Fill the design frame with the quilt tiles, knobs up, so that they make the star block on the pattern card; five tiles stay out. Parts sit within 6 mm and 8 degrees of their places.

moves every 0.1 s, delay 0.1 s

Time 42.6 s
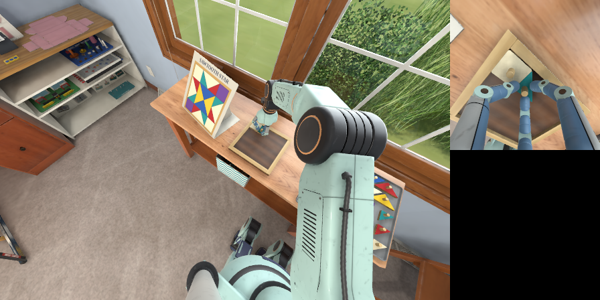C563 R548659361500600500592500460025t500479646i517510646m481511646e550554285

R503480497500499500500t500502500i499500500m503499500
R509482490500496500500t500503500
R519487480499491500500
R529493470499487500500
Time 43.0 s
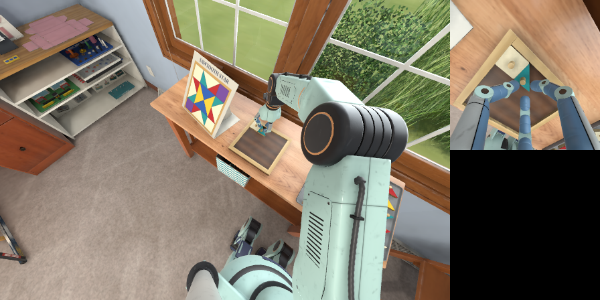C563 R551651358500600501593500464022t500481647i516510646m484510646e552547281

R537497462500483500500
R540499457500481500500
R541499455499481500500
R541499456499481500500
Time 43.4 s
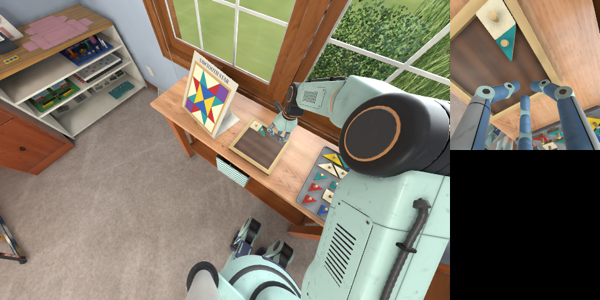C563 R567650341500600501599500489022t500482647i516510646m484510646e561535270

R542500455499480500500
R541500455499480500500
R541500455499481500500
R542500455499481500500
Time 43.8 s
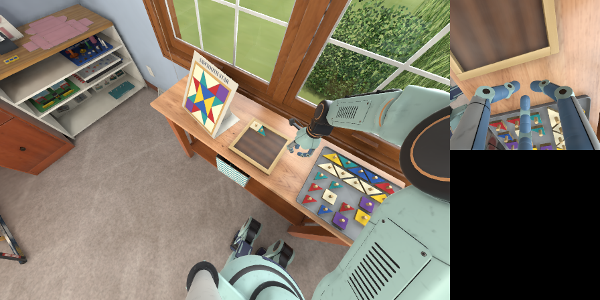C563 R586650322500600501598500519022t500482647i516510646m484510646e569527260

R542500455499480500500
R541499456499480500500
R542499456499480500500
R542500456499481500500
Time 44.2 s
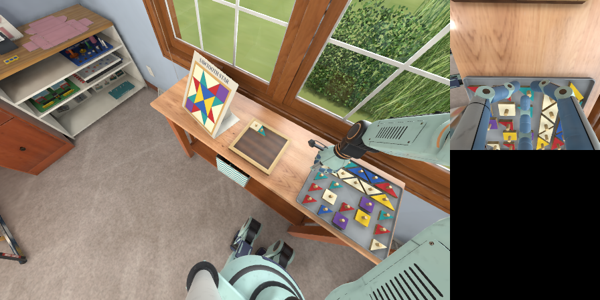C563 R605650302500600501588500547022t500482647i516510646m484510646e576523251

R541500456499481499500
R541500455500480499500
R542500456500480500500
R542500455499481500500
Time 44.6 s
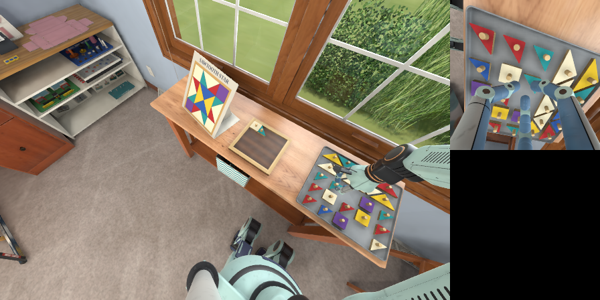C563 R623650283500600501570499571022t500482647i516510646m484510646e584521243

R542500455499480500500
R541500456499480499500
R540500457499481499500
R537503460499483500500
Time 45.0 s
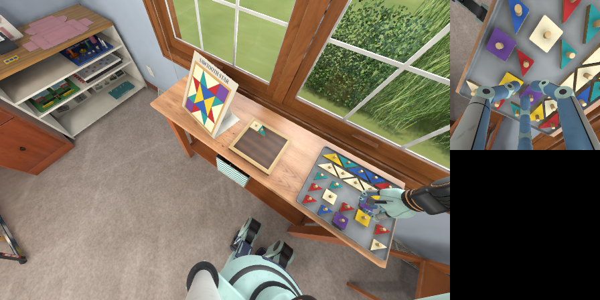C563 R642650263500600501546500589022t500482647i516510646m484510646e592523236

R533507466499485500500
R525511474500488499500
R515513484500492499500
R507513492
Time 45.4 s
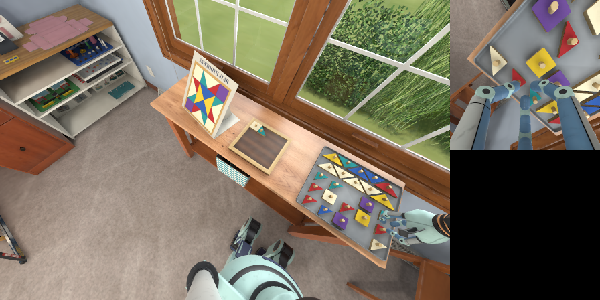C563 R655653250499600501527499596022t500482647i516510646m484510646e600528232

R503510498
R500506499
R500502500
R500501500
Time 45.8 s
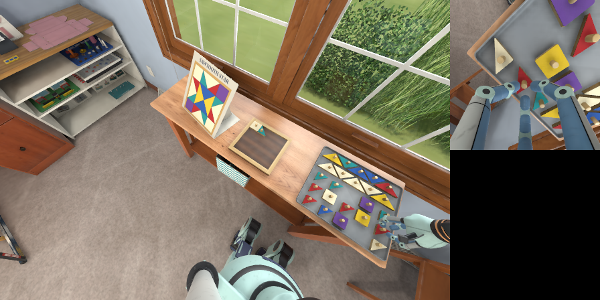C563 R656657248500600500526500597022t500482647i516510646m484510646e602529232

hold
hold
R500500500500499500500
hold
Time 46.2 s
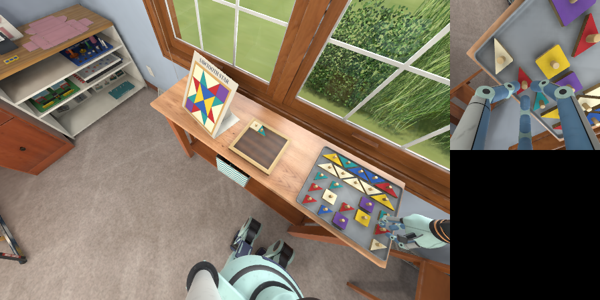C563 R656657248500600500525500597022t500482647i516510646m484510646e602529232

hold
R501504500
R501509499t500501500i500499500
R501510499t500504498i496497498m504497498
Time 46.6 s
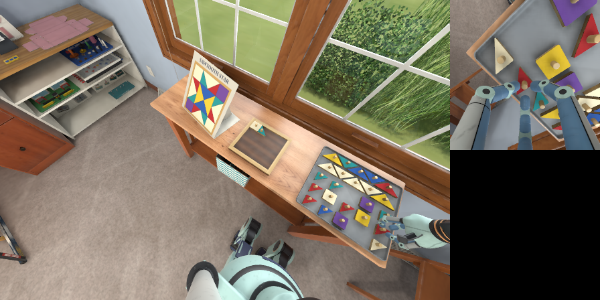C563 R657658248500600500525500597022t500482647i516510646m484510646e603531232

R501509500t500505500i496498500m503498500
R500506500m503498501
R500503500t500503501i498499501m502499501
Rt500505500i497498500m504498500
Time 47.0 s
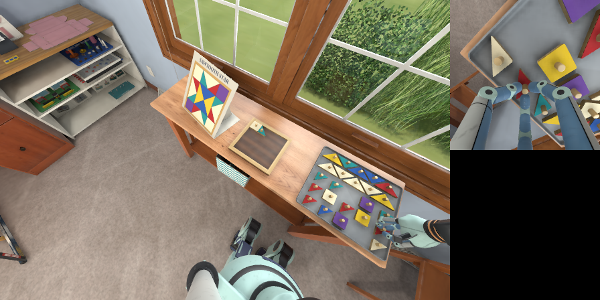C563 R657662248500600500525500597013t500487647i513508646m487508647e604532233

Rt500505500i496497500m504497500
Rt500501500i496497500m502499500
Rt500503498i496498498m504498498
R500499500t500506496i493496495m508495495
